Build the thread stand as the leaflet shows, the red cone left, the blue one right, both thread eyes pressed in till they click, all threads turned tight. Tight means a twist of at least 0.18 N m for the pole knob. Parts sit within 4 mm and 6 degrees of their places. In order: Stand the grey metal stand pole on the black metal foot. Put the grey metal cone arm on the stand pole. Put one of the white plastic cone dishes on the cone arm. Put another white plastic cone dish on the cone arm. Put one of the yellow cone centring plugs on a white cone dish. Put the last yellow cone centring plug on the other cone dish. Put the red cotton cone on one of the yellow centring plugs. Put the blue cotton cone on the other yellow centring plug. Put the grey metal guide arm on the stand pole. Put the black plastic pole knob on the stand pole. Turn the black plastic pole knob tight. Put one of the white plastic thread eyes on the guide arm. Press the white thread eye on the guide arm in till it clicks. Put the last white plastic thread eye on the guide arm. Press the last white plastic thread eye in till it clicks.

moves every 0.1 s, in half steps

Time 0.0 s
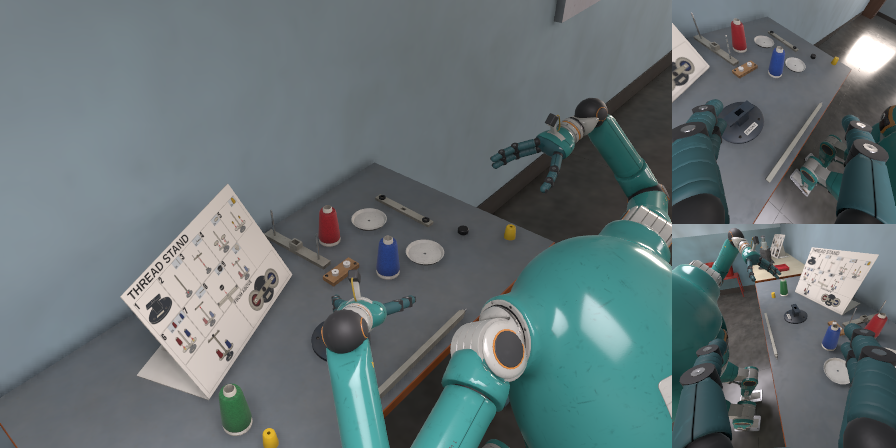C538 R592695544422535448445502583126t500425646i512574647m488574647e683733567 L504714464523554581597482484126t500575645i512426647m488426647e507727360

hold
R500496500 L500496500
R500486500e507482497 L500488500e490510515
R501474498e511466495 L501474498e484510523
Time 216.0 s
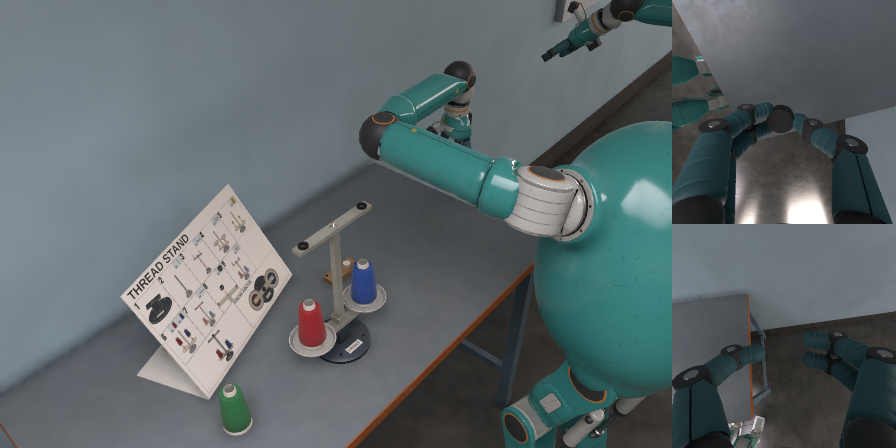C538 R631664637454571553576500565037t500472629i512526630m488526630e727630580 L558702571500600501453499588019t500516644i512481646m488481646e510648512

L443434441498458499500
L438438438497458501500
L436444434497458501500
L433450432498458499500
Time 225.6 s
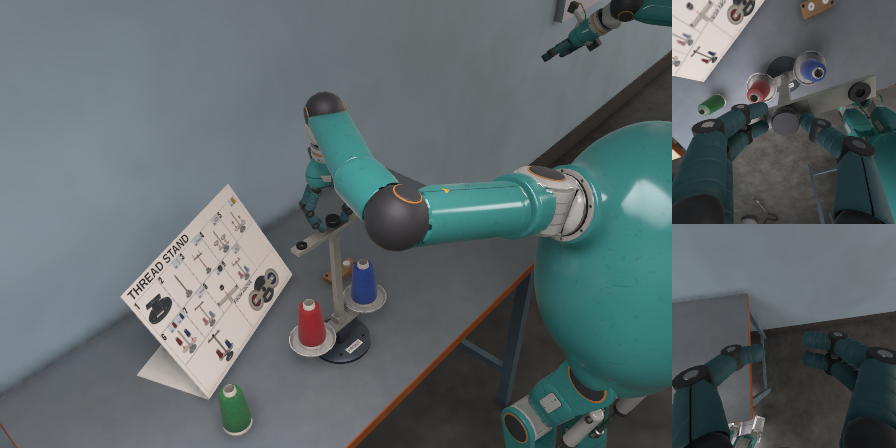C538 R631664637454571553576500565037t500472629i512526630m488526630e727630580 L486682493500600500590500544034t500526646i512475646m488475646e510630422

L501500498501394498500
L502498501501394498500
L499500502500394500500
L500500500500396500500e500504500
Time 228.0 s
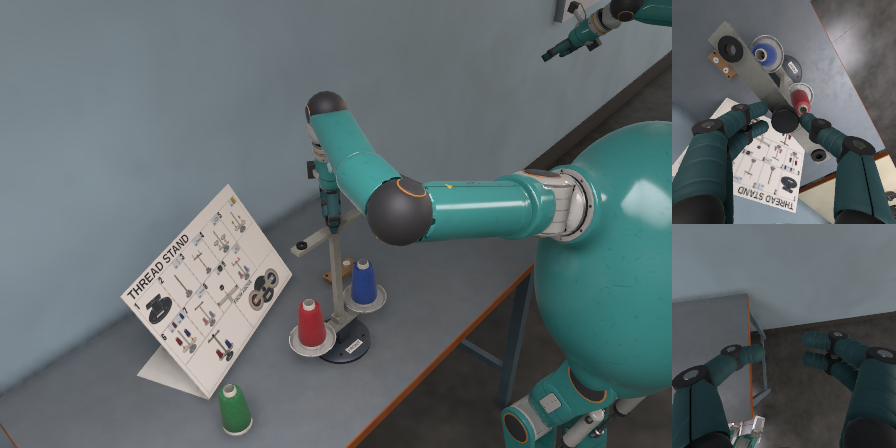C538 R631664637454571553576500565037t500472629i512526630m488526630e727630580 L486682493500600500507500400034t500526646i512475646m488475646e511627422

Lt500496500i500504500m500504500
Lt500495500i500510500m500510500
Lt500495500i500510500m500505500
Lt500495500i500505500m500505500
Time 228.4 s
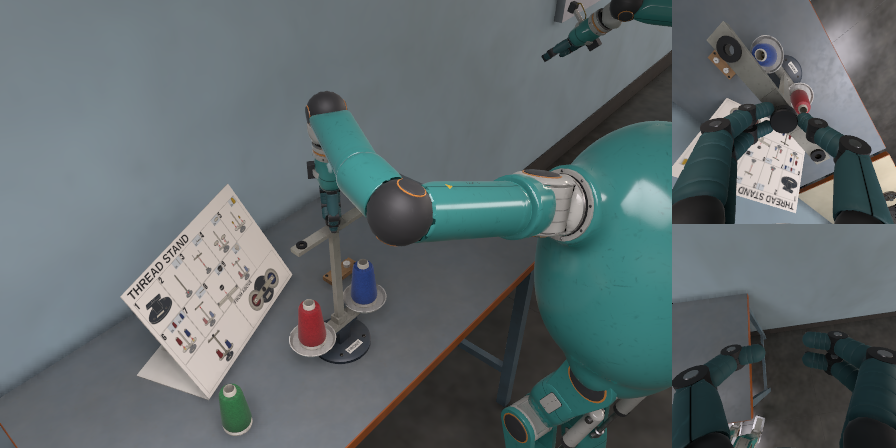C538 R631664637454571553576500565037t500472629i512526630m488526630e727630580 L486682493500600500507500400024t500522646i512481647m488481647e511627422

Lt500495498i500503499m500503499
Lt500483494i500511496m500512496
Lt500474488i500520492m500520492
Lt500472486i500522490m500522491
L500498500500508500500t500472486i500524490m500523491
L500498500500544500500t500477490i500520492m500518493
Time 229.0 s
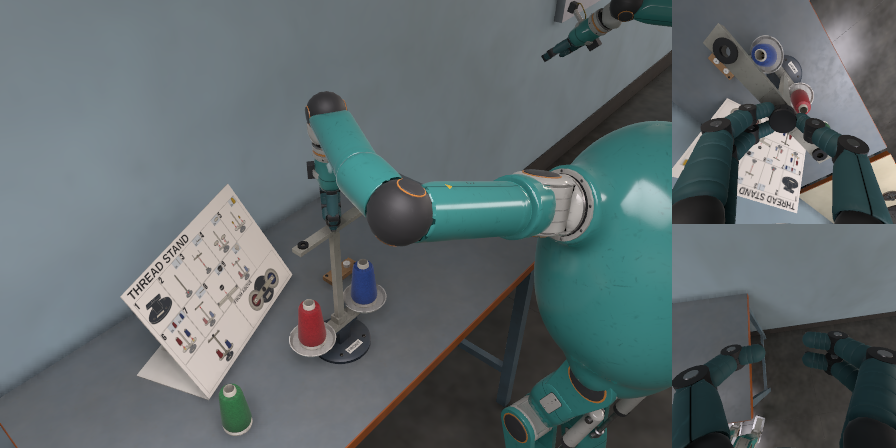C538 R630664637454571553576500565037t500472629i512526630m488526630e727630580 L486682493500600500504500400020t500519645i512482646m488484646e511627422

L500498500500582500500t500480492i500518494m500515495
L502498501499602502500
L500498500499606502500m500515494e497508501
L500500500497606501500
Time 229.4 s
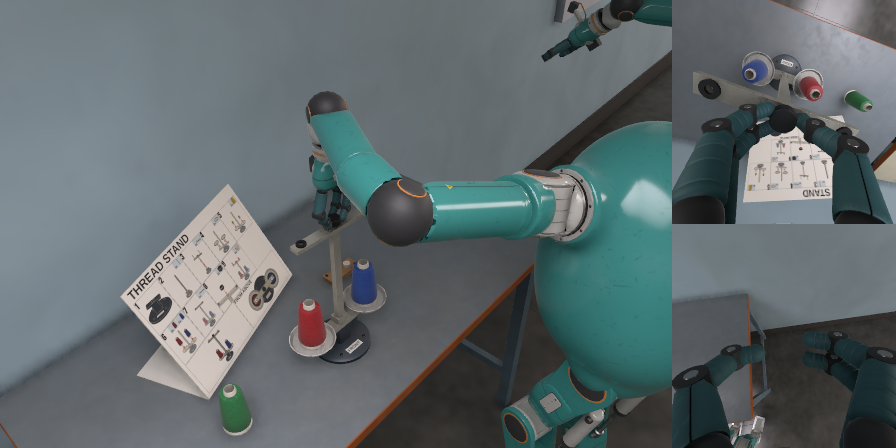C538 R631664637454571553576500565037t500472629i512526630m488526630e727631580 L486682493500600500448500414020t500520645i512482647m488483646e511628422

L500500500498606499500
L500500500500606500500i500517493
L500500500499608502500
L501500498499606502500t500478491i500518493m500516494
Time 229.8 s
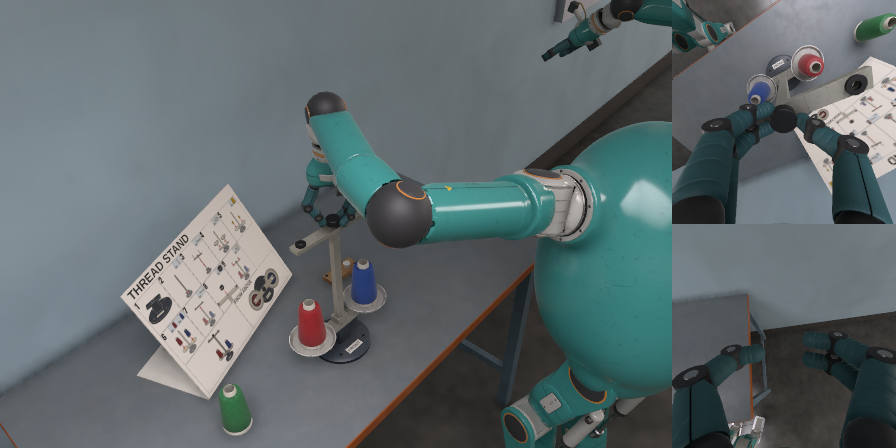C538 R631664637454571554576500565037t500472629i512526630m488526630e727631580 L486682493500600500401500486020t500520645i512482647m488484646e511628422

L500500500499606502500t500479491i500517493m500515494
L500500500500606500500
L500500500500606500500e497504501
L500500500499606502500t500477489i500519492m500517493
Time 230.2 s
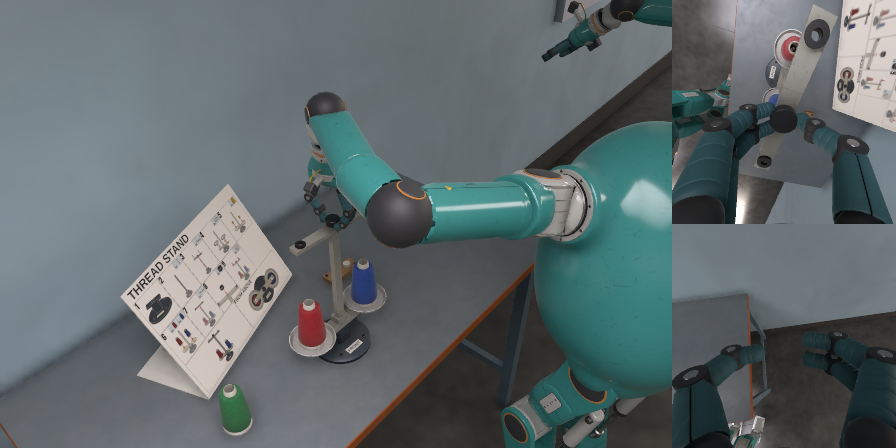C538 R631664637454571553576500565037t500472629i512526630m488526630e727631580 L486682493501600500420500561020t500520645i512482647m488484646e511629422

L500500500499606502500t500479491i500517493m500514494
L500500500499606502500
L500500500500606500500
L500500500500606500500e498508499
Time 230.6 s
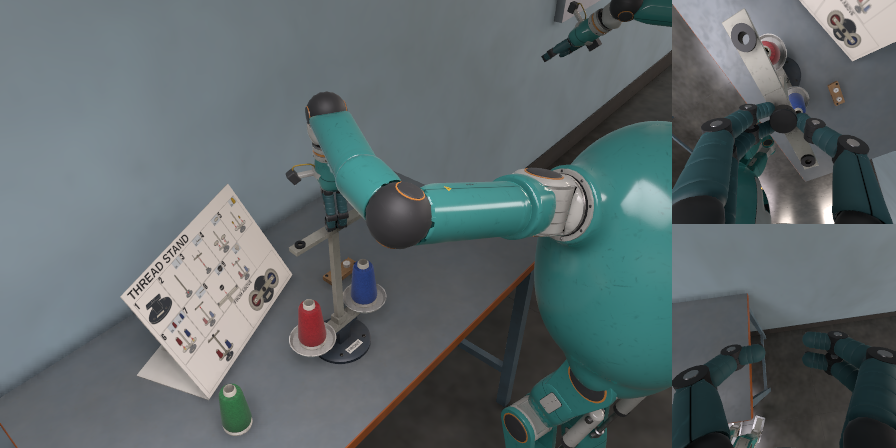C538 R631664637454571553576500565037t500472629i512526630m488526630e727631580 L486682493500600500487500599020t500520645i512482647m488483646e511629422

L500500500500606500500
L500500500500608500500
L500500500499606502500
L500500500499606502500t500477490i500519492m500517494
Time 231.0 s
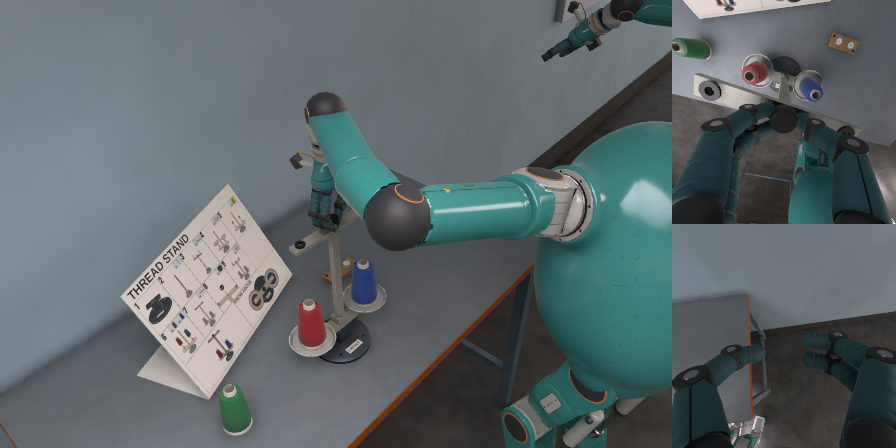C538 R631664637454571554576500565037t500472629i512526630m488526630e727631580 L486682493500600500561500579020t500520645i512482646m488483646e511629422

L499500502500606500500t500480491i500517493m500514495
L499500502500606500500
L500500500500606500500
L500500500500608500500e497506498
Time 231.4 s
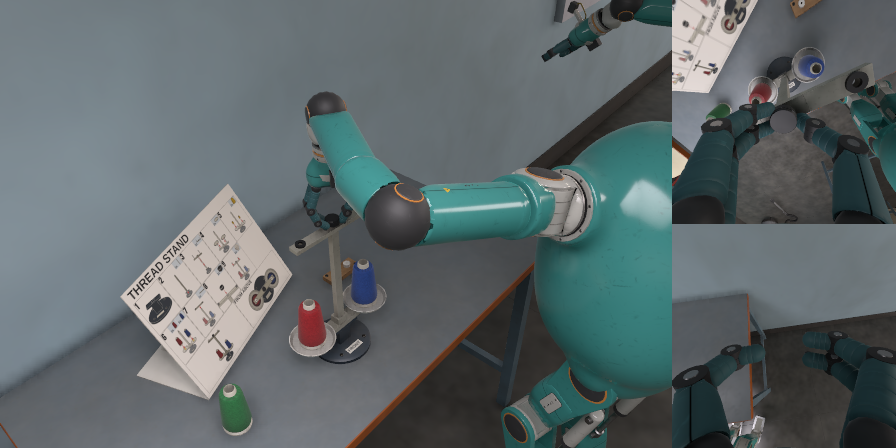C538 R631664637454571553576500565037t500472629i512526630m488526630e727631580 L486682493500600500599500512020t500520645i512482647m488483646e511629422

L500500500500608500500
L500500500500606500500
L501502498497604501500
L500500500500606500500
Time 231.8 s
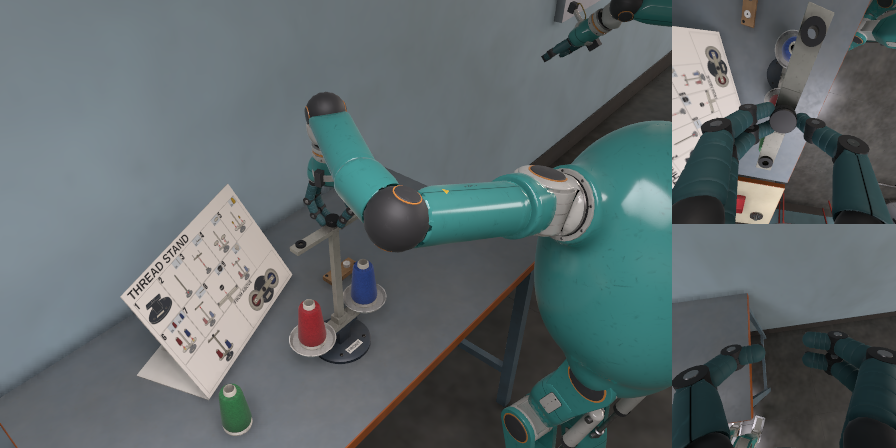C538 R630664637454571553576500565037t500472629i512526630m488526630e727630580 L486682493500600500579500438020t500520645i512482646m488483646e510630422

L500500500500600500500
L500500500500562500500t500479491i500519493m500516494
L500500500500522500500i500518493m500515494
L500500500500504500500t500480492
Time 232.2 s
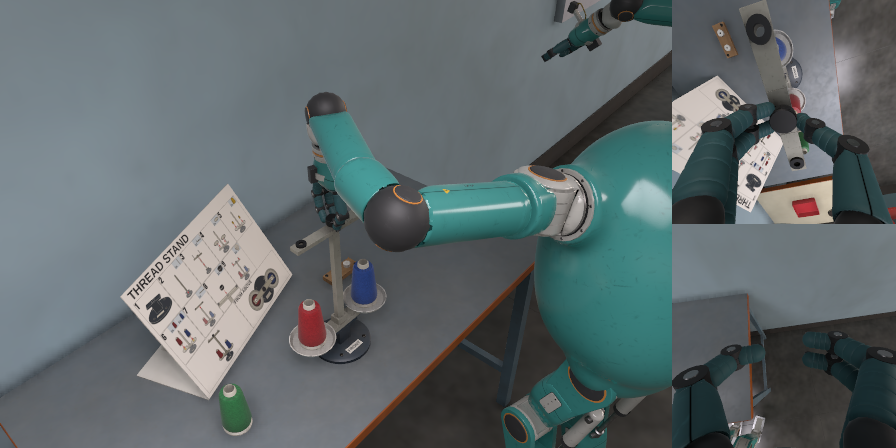C538 R631664637454571553576500565037t500472629i512526630m488526630e727630580 L486682493500600500541500409020t500520645i512482647m488483646e510630422

hold
Lt500485494i500513495m500511496
Lt500495498i500505499m500504499
Lt500501500i500499500m500499500
Lt500502500i500498500m500498500
Lt500502500i500497500m500497500
Lt500503500i500496500m500496500
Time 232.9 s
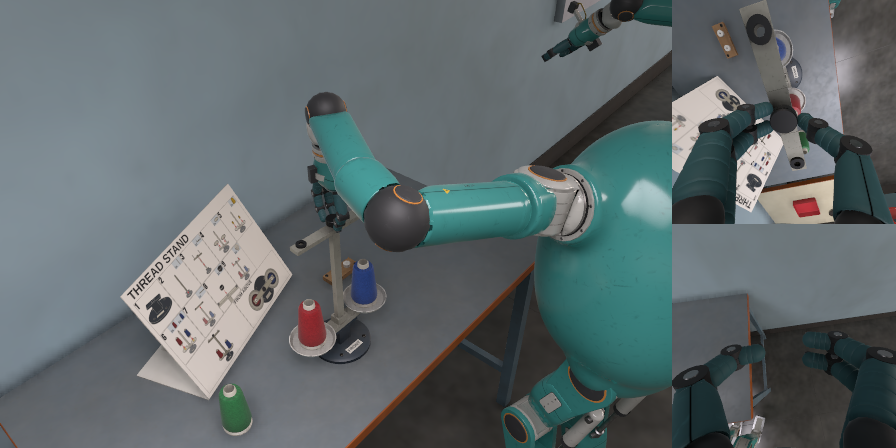C538 R631664637454571553576500565037t500472629i512526630m488526630e727630580 L486682493500600500541500409025t500523645i512480647m488481646e510630422

Lt500505500i500494500m500493500
Lt500504500i500496500
Lt500501500m500496500
hold
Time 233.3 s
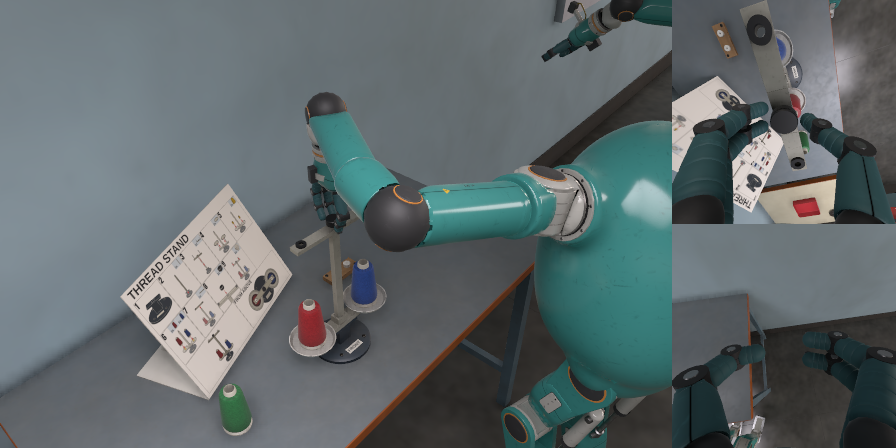C538 R631664637454571553576500565037t500472629i512526630m488526630e727630580 L486682493500600500541500409035t500527645i512475647m488475646e510630422

L500500500500492500500
L500500500500456500500
L500500500500418500500e499504502
L500500500500400500500
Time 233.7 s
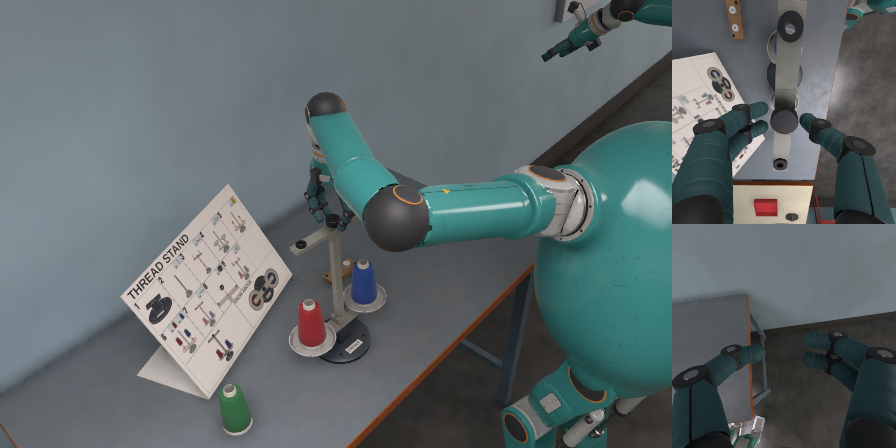C538 R631664637454571553576500565037t500472629i512526630m488526630e727630580 L486682493500600500574500433034t500526645i512475647m488474646e510630422

L500500500501394498500
L500498500501394498500
L500500500500394500500
L500500500500394500500
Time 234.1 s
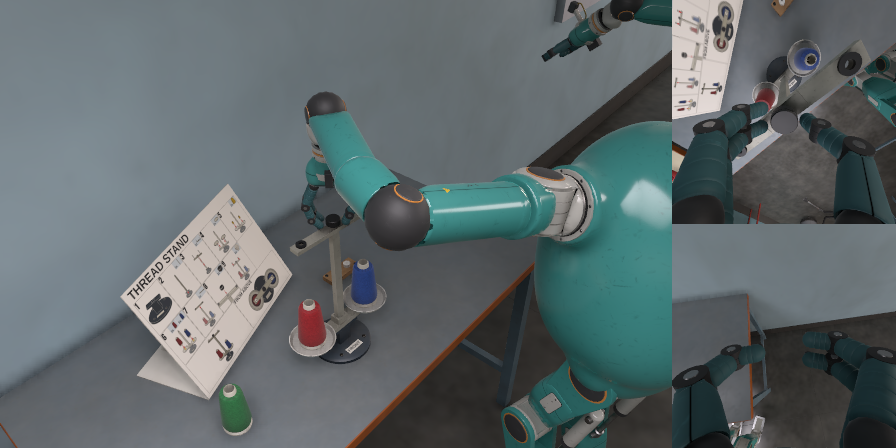C538 R631664637454571554576500565037t500472629i512526630m488526630e727631580 L486682493501600500600499505034t500526645i512475647m488474646e511629422

L500500500500394500500e498504499
L500500500500394500500
L500500500500396500500
L500500500500394500500
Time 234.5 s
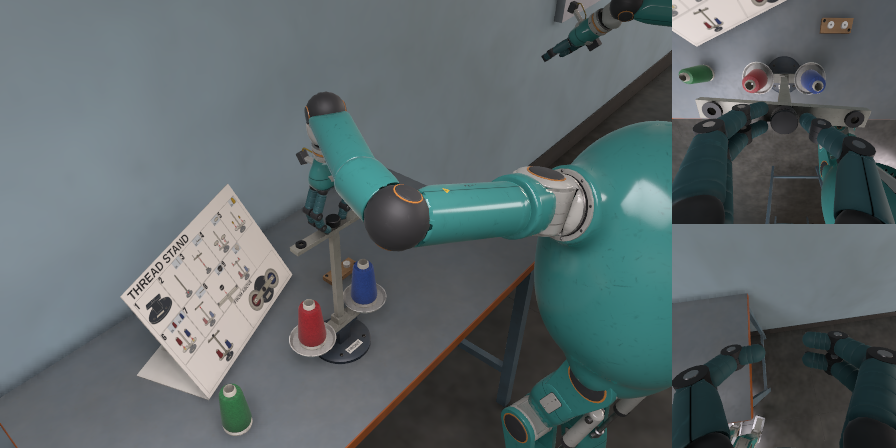C538 R631664637454571553576500565037t500472629i512526630m488526630e727630580 L486682493501600499567500574034t500526645i512475647m488474646e510630422

L500500500502394501500
L500500500502394501500
L500500500501394498500
L500500500501394498500e497506501
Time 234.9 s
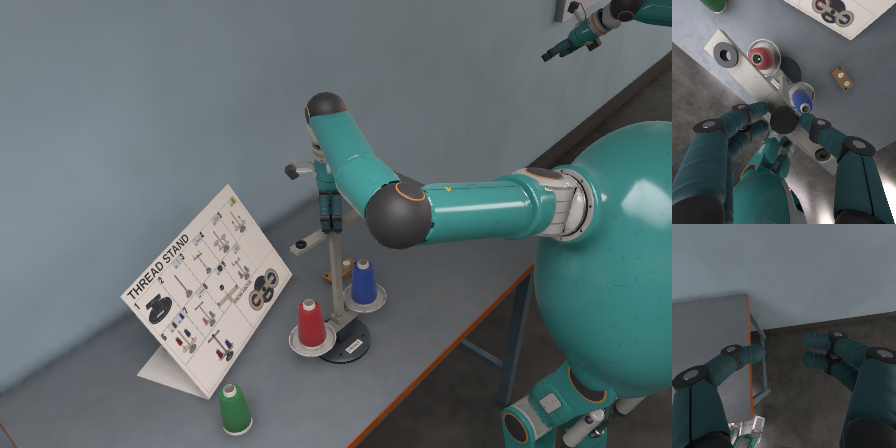C538 R631664637454571553576500565037t500472629i512526630m488526630e727630580 L486682493501600500494500600034t500526645i512475647m488474646e511629422

L500498500500394500500
L500498500500394500500
L500500500500394500500
L500500500500394500500
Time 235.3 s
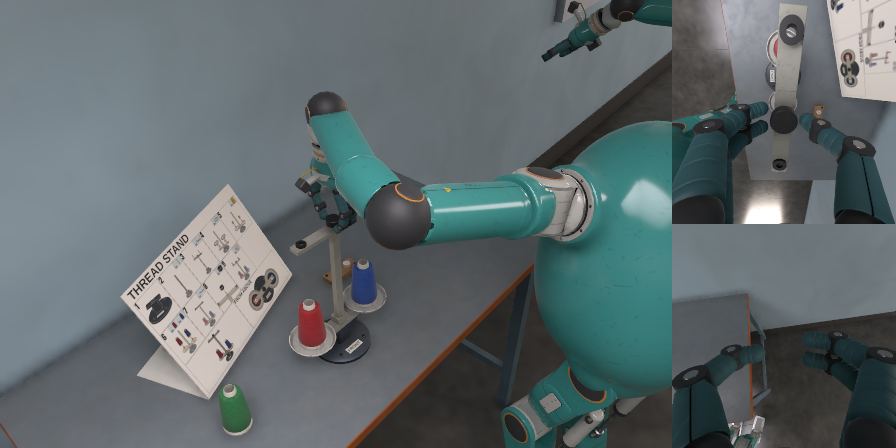C538 R631664637454571553576500565037t500472629i512526630m488526630e727630580 L486682493500600500425500566034t500526645i512475647m488474646e511629422

L502500501501396498500
L500500500501394498500
L500500500500394500500
L500500500500394500500
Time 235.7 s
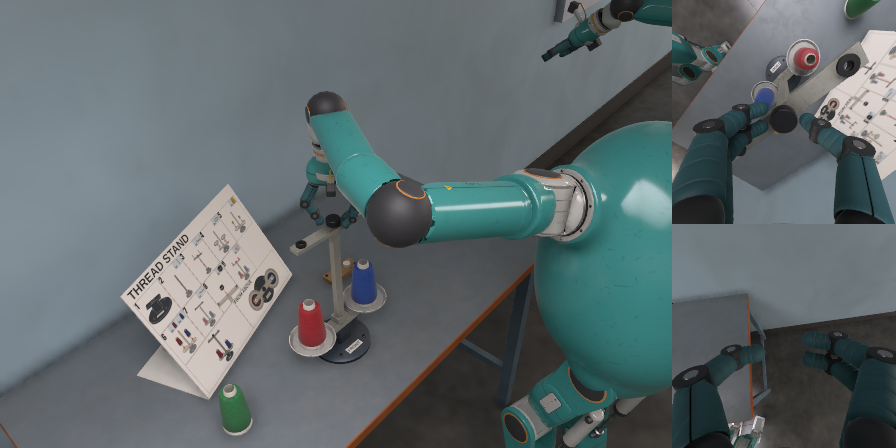C538 R631664637454571553576500565037t500472629i512526630m488526630e727630580 L486682493500600500400500503034t500526645i512475647m488474646e511628422

L500500500500394500500e498504499
L500500500500394500500
L499500502502394501500
L500500500500394500500
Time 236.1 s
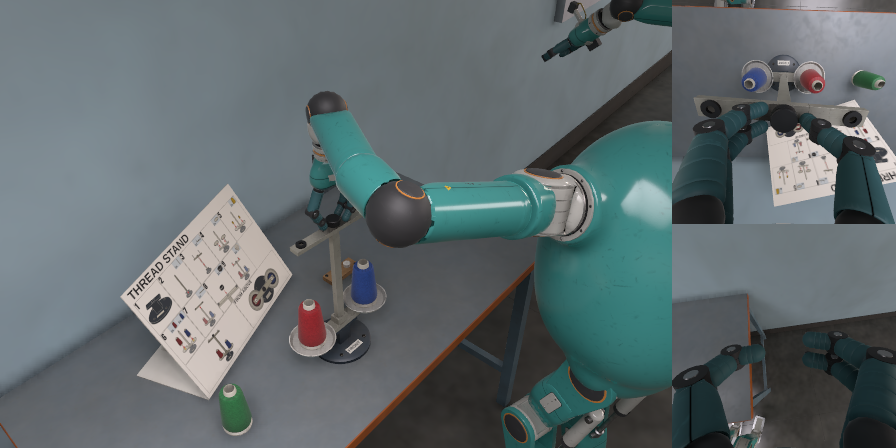C538 R631664637454571553576500565037t500472629i512526630m488526630e727630580 L486682493500600500435499424034t500526645i512475647m488474646e511628422

L500498500501394498500
L500500500501394498500
L500500500502402501500
L500500500500438500500
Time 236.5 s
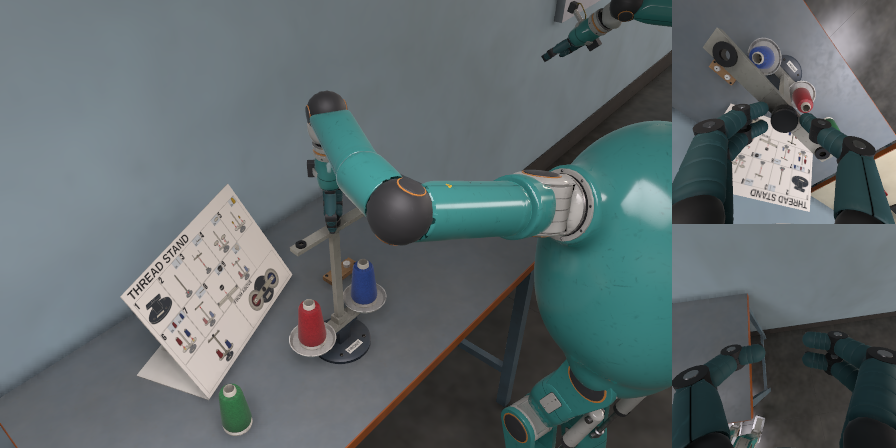C538 R631664637454571553576500565037t500472629i512526630m488526630e727630580 L486682493500600500501500400034t500526645i512475647m488474646e511627422

hold
L500500500500496500500
hold
hold
Lt500496500i500505500m500504500
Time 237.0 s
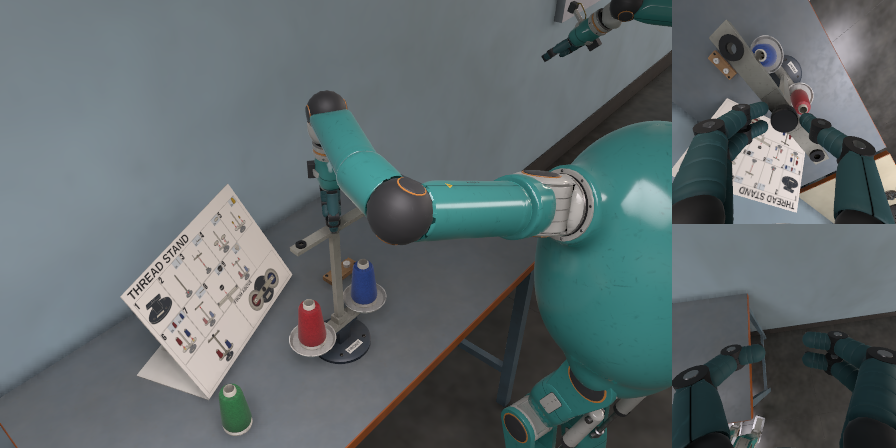C538 R631664637454571553576500565037t500472629i512526630m488526630e727630580 L486682493500600499506499400034t500526645i512475647m488475646e511627422

Lt500490500m500511500
Lt500495500i500506500m500510500
Lt500495500i500506500m500505500
Lt500500499i500506500m500499500
Lt500488496i500507497m500508497
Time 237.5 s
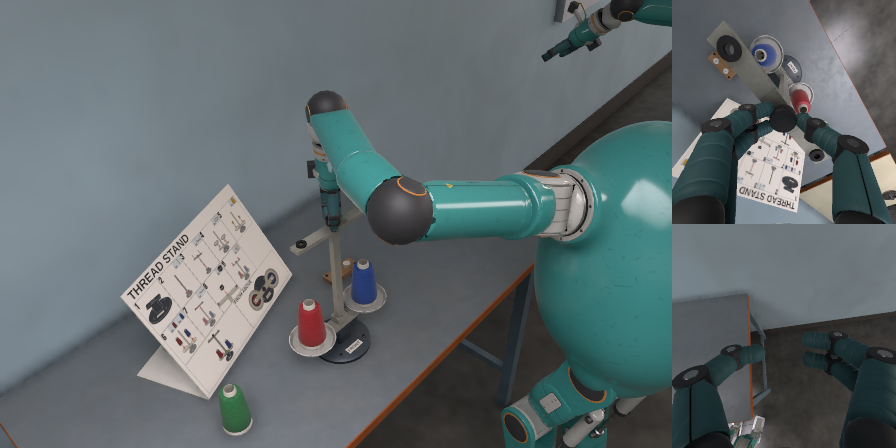C538 R631664637454571553576500565037t500472629i512526630m488526630e727630580 L486682493500600499506499400023t500521646i512481647m488481647e511627422

Lt500478491i500514494m500517494
Lt500477490i500514493m500517493
L500500500500508500500i500515494m500517494
L500500500500544500500t500479491e498508499
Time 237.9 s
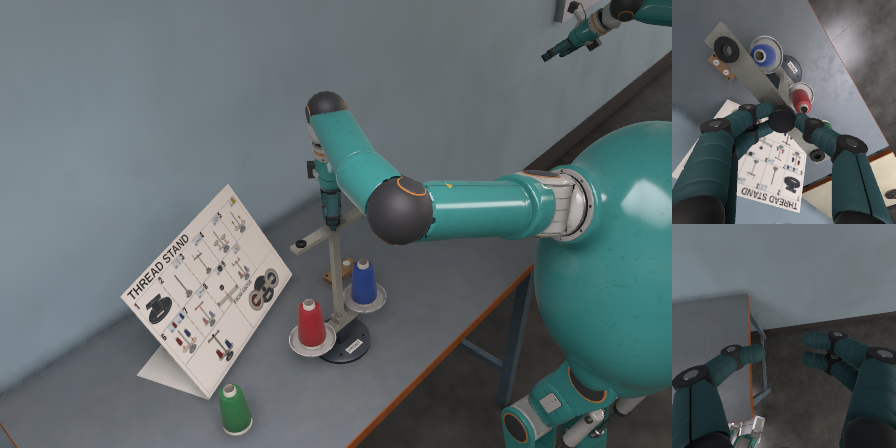C538 R630664637454571553576500565037t500472629i512526630m488526630e727630580 L486682493500600500504500400019t500518645i512482646m488482646e511627422

L500498500500584500500
L500498500500602500500
L500500500500604500500t500478490i500516494m500518493
L500500500499606502500t500480491i500515494m500517493
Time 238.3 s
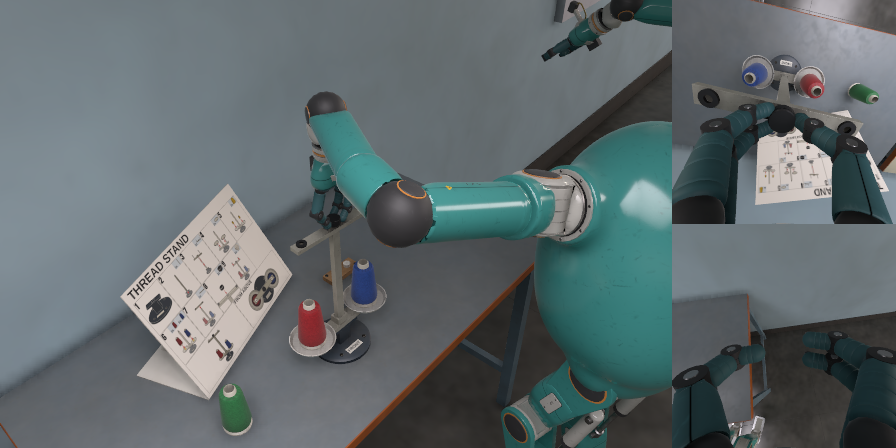C538 R631664637454571554576500565037t500472629i512526630m488526630e727631580 L486682493500600500432500427019t500518645i512482646m488482646e511628422

L500500500499606502500
L502500501499606502500m500517494
L500500500497606501500t500478490i500516494
L500500500497608501500t500480491i500515495m500516494e496508499
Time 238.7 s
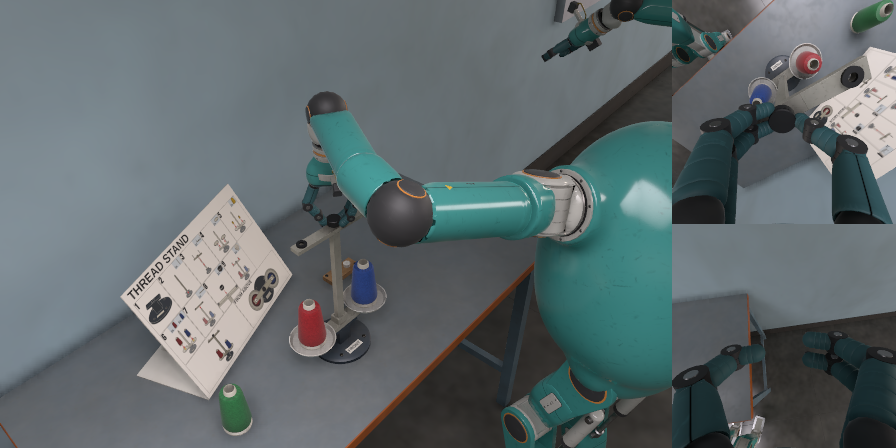C538 R631664637454571553576500565037t500472629i512526630m488526630e727631580 L486682493500600500400500497019t500518645i512482646m488482646e511628422

L500500500500606500500
L500500500500606500500
L500500500499606502500
L500500500499606502500
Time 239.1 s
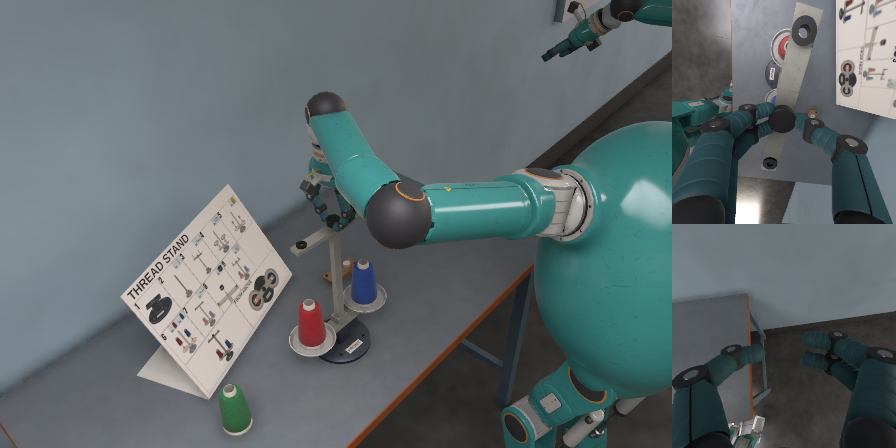C538 R631664637454571553576500565037t500472629i512526630m488526630e727631580 L486682493500600500427500569019t500518645i512482646m488482646e511629422

L500500500500606500500
L500500500500606500500
L500500500499606502500t500478490i500516494m500518493
L500500500499606502500t500480491i500515494m500516494e498508496
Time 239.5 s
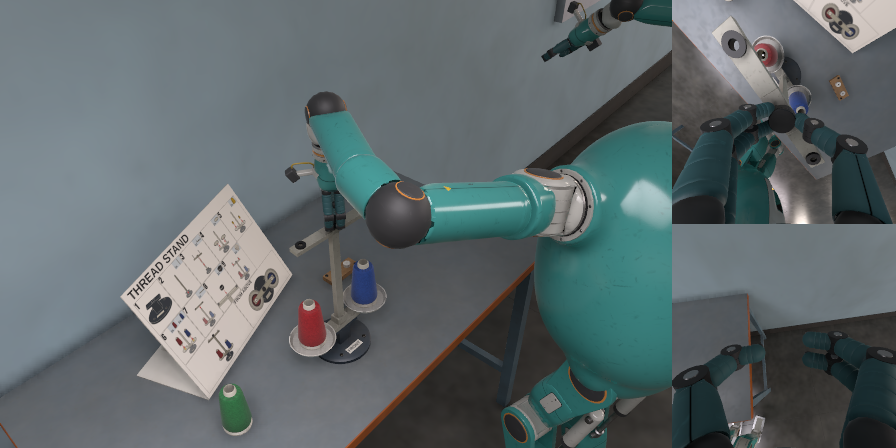C538 R631664637454571553576500565037t500472629i512526630m488526630e727631580 L486682493500600500497500600019t500518645i512482646m488482646e511629422

L500500500500606500500
L500500500500606500500
L500500500500606500500
L500500500500606500500
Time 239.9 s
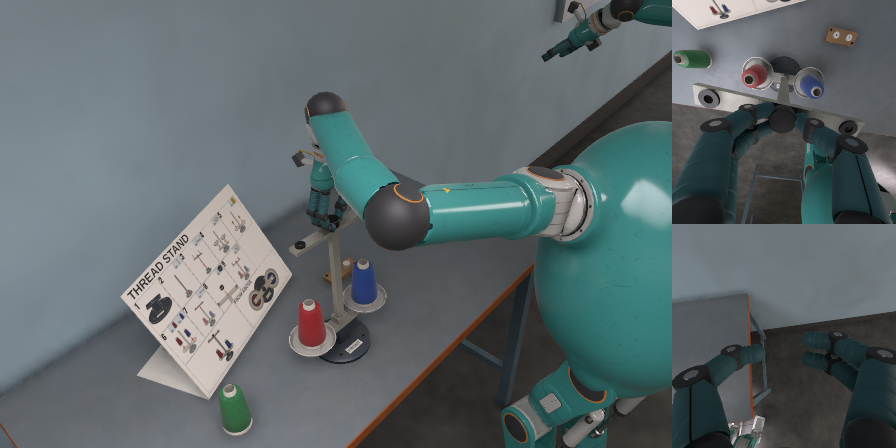C538 R631664637454571553576500565037t500472629i512526630m488526630e727630580 L486682493501600500569500572019t500518645i512482646m488482646e511629422

L500500500500606500500
L500500500500606500500
L500500500500606500500
L500500500500606500500e498508499
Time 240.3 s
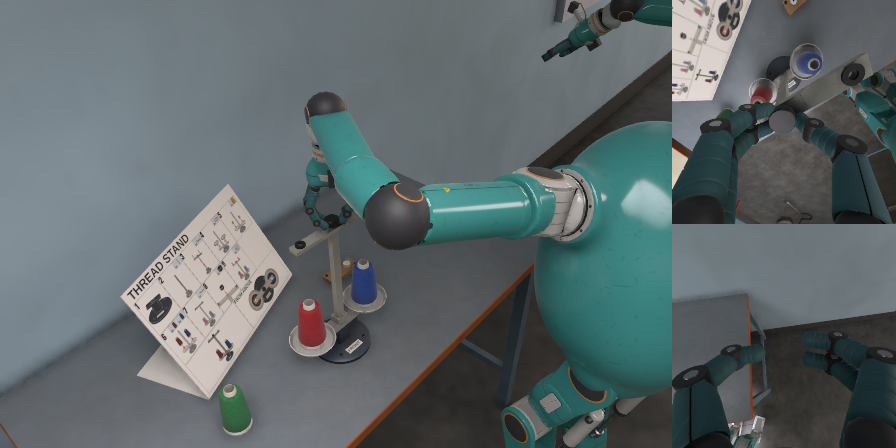C538 R631664637454571553576500565037t500472629i512526630m488526630e727630580 L486682493501600500600499502019t500518645i512482646m488482646e511629422

L500500500500606500500
L500500500500606500500
L500500500500606500500t500478490i500516494m500518493
L500500500500606500500t500480491i500515495m500517494
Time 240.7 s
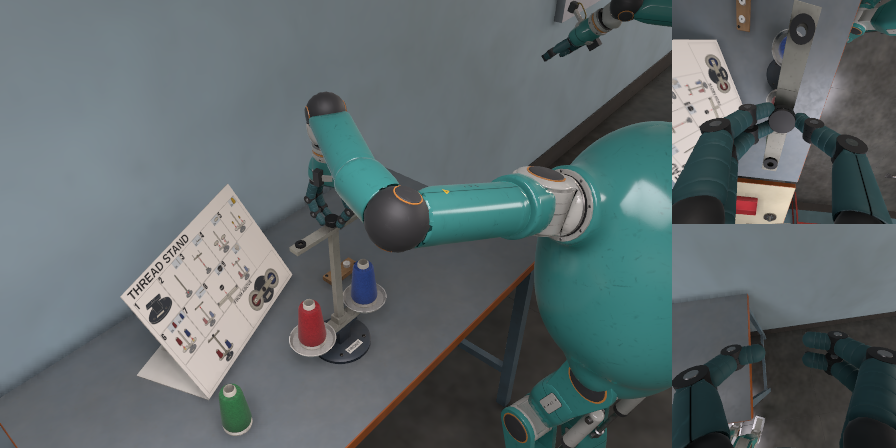C538 R631664637454571554576500565037t500472629i512526630m488526630e727631580 L486682493500600500572499430019t500518645i512482646m488482646e510630422

L500500500500600500500
L500500500500562500500t500478490i500516494m500518493
L500500500500524500500t500480491i500515494m500517494
hold
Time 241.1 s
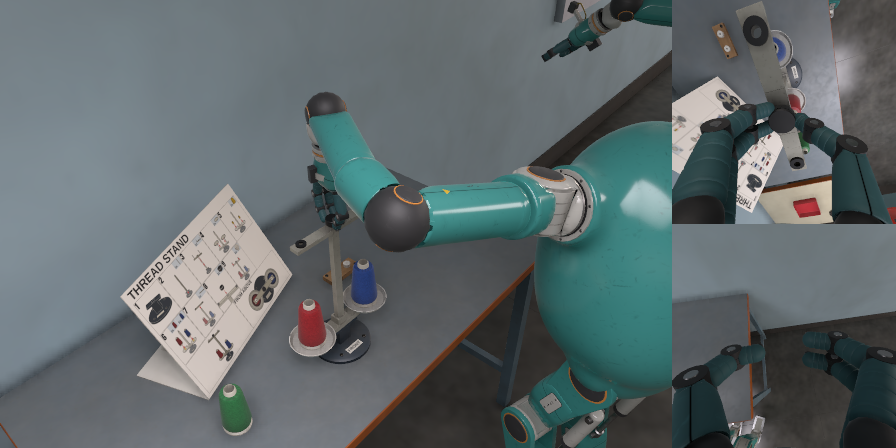C538 R631664637454571553576500565037t500472629i512526630m488526630e727631580 L486682493500600500541500409019t500518645i512482646m488482646e511630422

hold
Lt500484494i500512496m500513496
Lt500495498i500504499m500504499
Lt500501500i500499500m500499500
Lt500502500i500498500m500498500
Lt500503500i500497500m500497500
Lt500504500i500496500m500496500
Lt500506500i500494500m500494500
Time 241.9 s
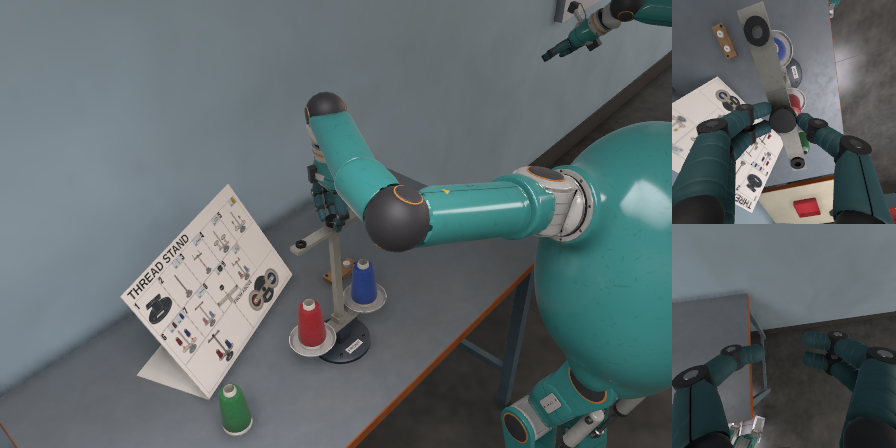C538 R631664637454571553576500565037t500472629i512526630m488526630e727631580 L486682493501600500541500409028t500523645i512478647m488478647e511630422

Lt500504500i500496500
Lm500497500
hold
L500500500500492500500
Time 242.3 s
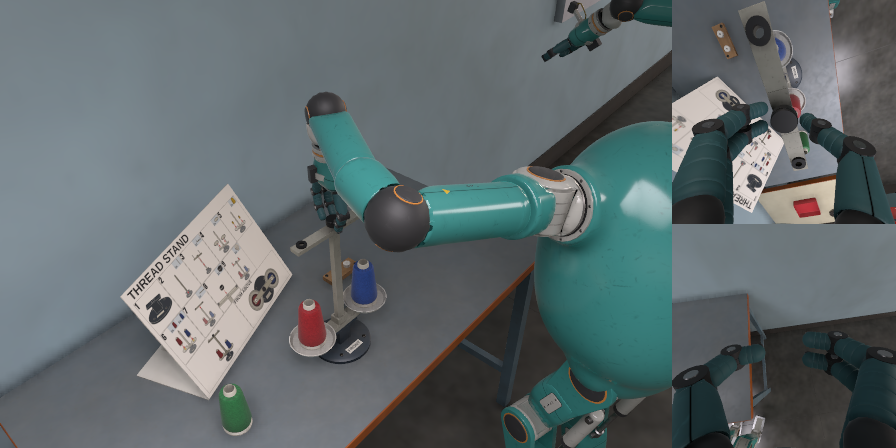C538 R631664637454571553576500565037t500472629i512526630m488526630e727631580 L486682493501600500541500409035t500526645i512475647m488474647e511630422

L500500500500456500500
L500500500500416500500
L500500500500398500500e497504501
L500500500500394500500
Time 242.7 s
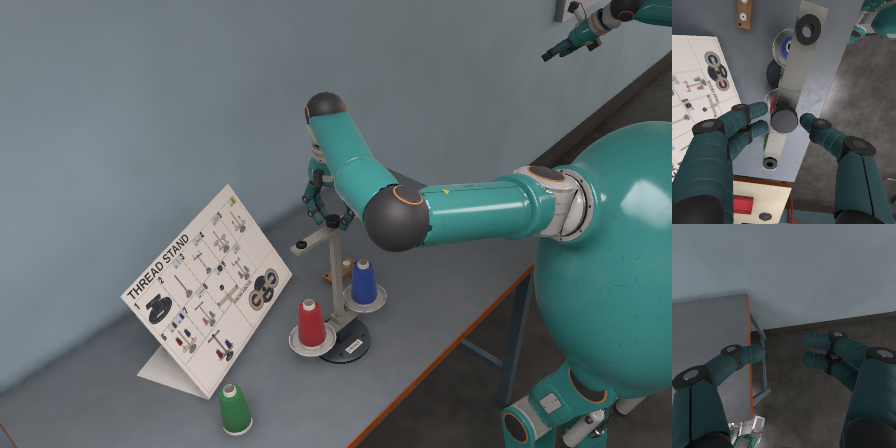C538 R631664637454571553576500565037t500472629i512526630m488526630e727631580 L486682493500600499580499441035t500526645i512475647m488474647e510630422

L499500502500394500500
L500502500500394500500
L500498500502394501500
L501498498503394499500
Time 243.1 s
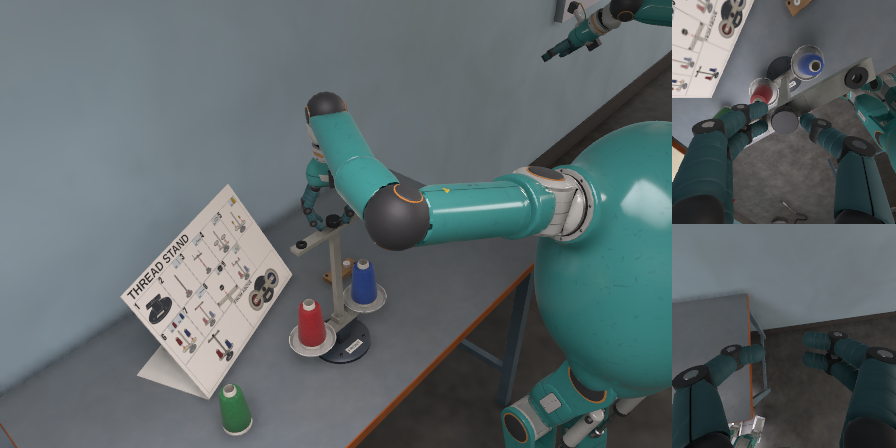C538 R631664637454571553576500565037t500472629i512526630m488526630e727631580 L486682493500600500597500525035t500526645i512475647m488474647e511630422

L500500500501394498500
L500500500500394500500e497504501
L499500502500394500500
L500500500500394500500
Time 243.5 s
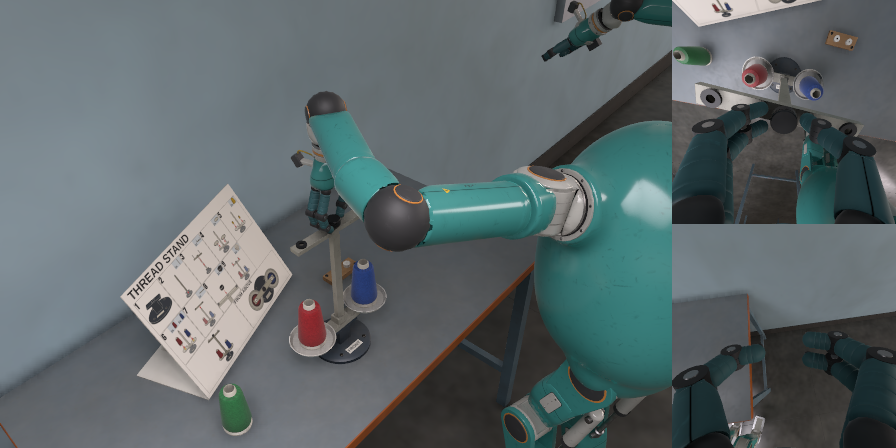C538 R631664637454571553576500565037t500472629i512526630m488526630e727630580 L486682493500600500550500586035t500526645i512475647m488474647e511630422

L500502500501394498500
L500498500502394501500
L500498500500394500500
L500500500500394500500
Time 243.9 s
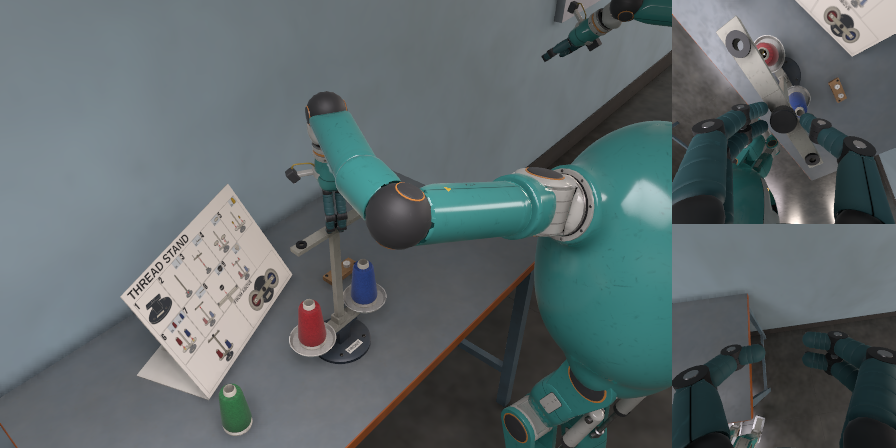C538 R631664637454571553576500565037t500472629i512526630m488526630e727630580 L486682493500600500474500596035t500526645i512475647m488474647e511629422

L500500500501394498500e500504500
L500500500501396498500
L500500500500394500500
L500498500500394500500
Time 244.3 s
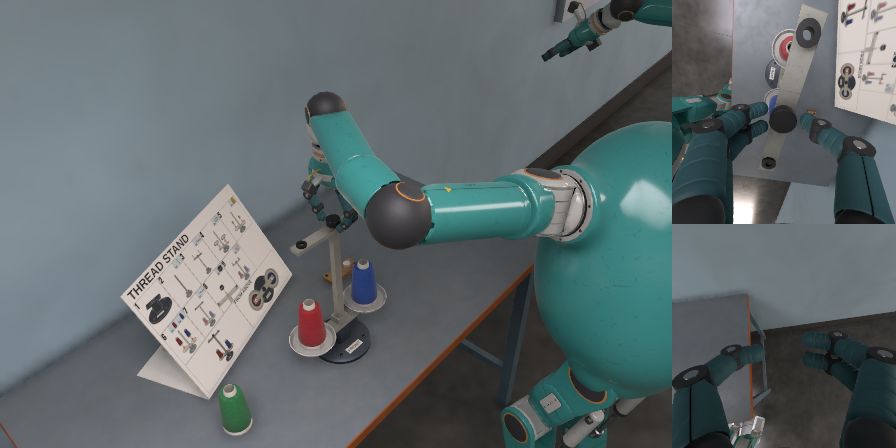C538 R631664637454571554576500565037t500472629i512526630m488526630e727631580 L486682493500600500418500558035t500526645i512475647m488474647e511629422

L500500500500394500500
L500500500500394500500
L500500500500394500500e498502499
L500500500503394499500
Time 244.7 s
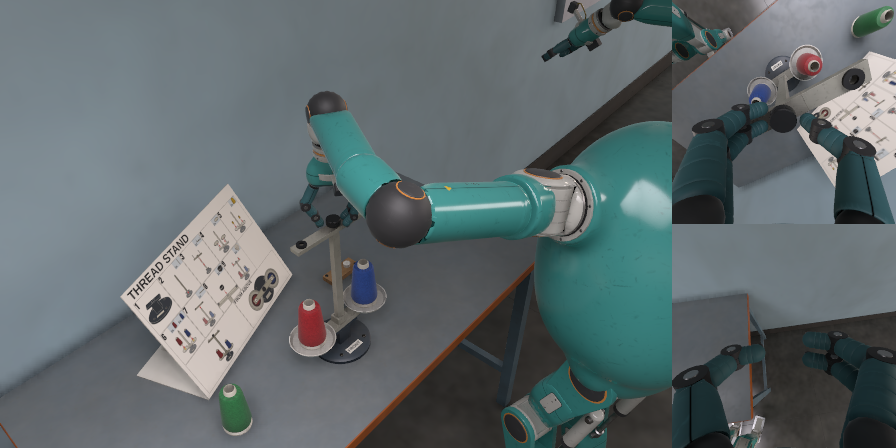C538 R631664637454571554576500565037t500472629i512526630m488526630e727631580 L486682493500600500404500473035t500526645i512475647m488474647e511628422

L500500500503394499500
L500500500500394500500
L502498501500394500500
L500500500501394498500
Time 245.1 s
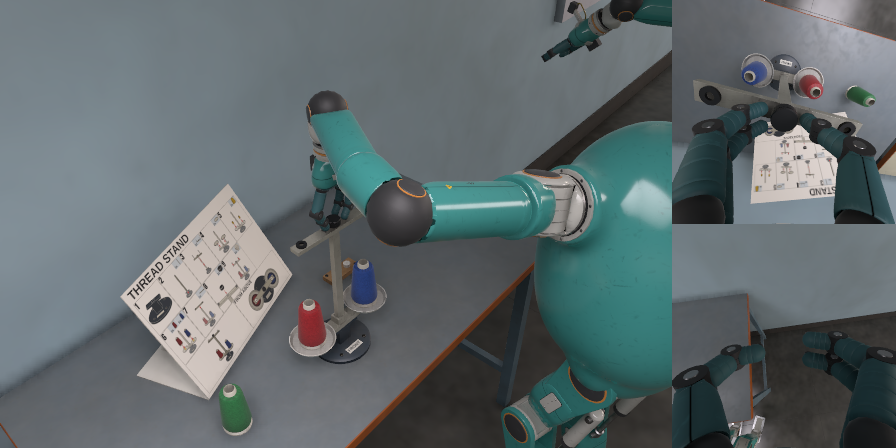C538 R631664637454571553576500565037t500472629i512526630m488526630e727631580 L486682493500600500451500413035t500526645i512475647m488474647e511628422

L500500500501394498500e497504501
L500500500501402498500
L500500500500438500500
L500500500500476500500
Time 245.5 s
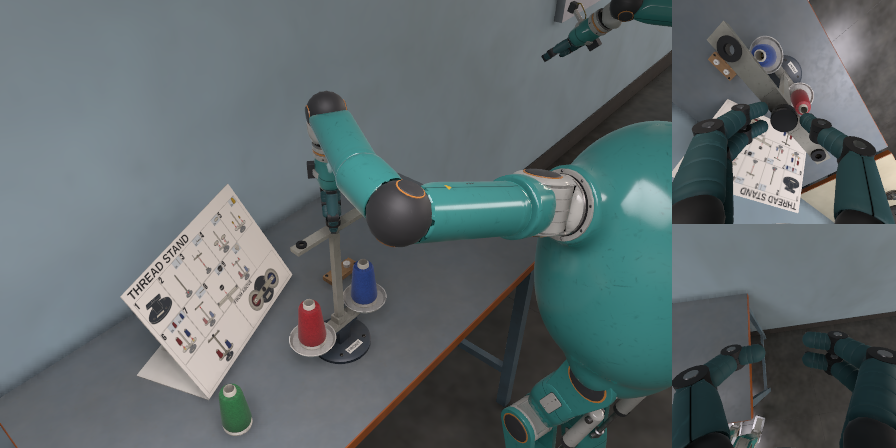C538 R631664637454571553576500565037t500472629i512526630m488526630e727630580 L486682493500600500506500400035t500526645i512475647m488474647e511628422

hold
L500500500
Lt500496500i500504500m500505500
Lt500492500i500507500m500508500
Lt500493498i500506498m500506498
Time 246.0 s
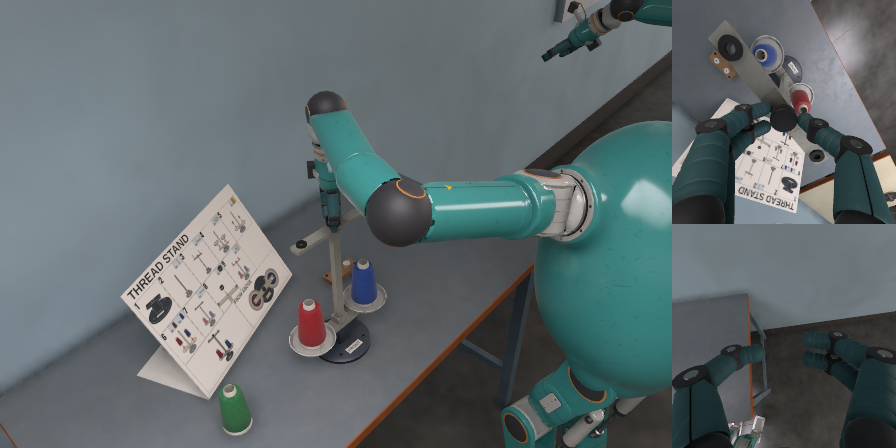C538 R631664637454571553576500565037t500472629i512526630m488526630e727630580 L486682493500600500507500400026t500522645i512479647m488479647e511628422

Lt500483494i500514496m500514496
Lt500474488i500521492m500521492
Lt500473487i500521492m500522492
L500498500500508500500i500520492
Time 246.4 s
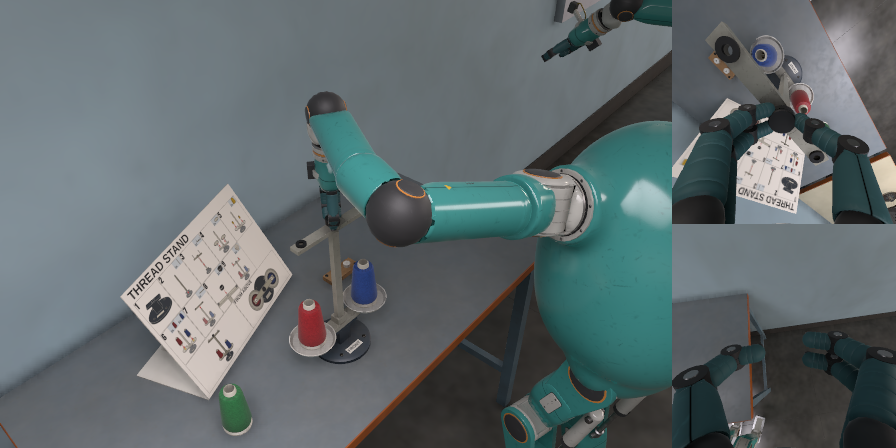C538 R630664637454571553576500565037t500472629i512526630m488526630e727630580 L486682493500600500506500400019t500518644i512482645m488482646e511628422

L500498500500544500500t500474487i500520492m500521491
L500498500499584502500
L500498500499602502500
L500498500500606500500
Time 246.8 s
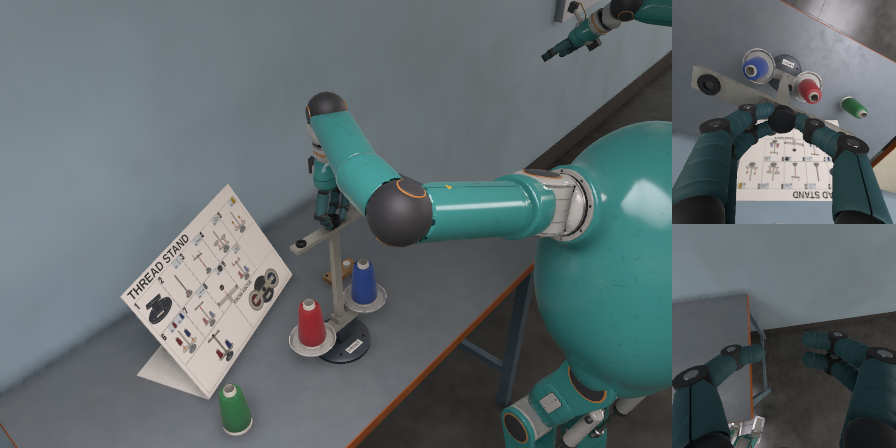C538 R631664637454571553576500565037t500472629i512526630m488526630e727630580 L486682493500600500448500414019t500518644i512482645m488482646e511628422

L500498500498606499500
L500498500499606502500
L502498501499606502500e497508501
L500498500499608502500
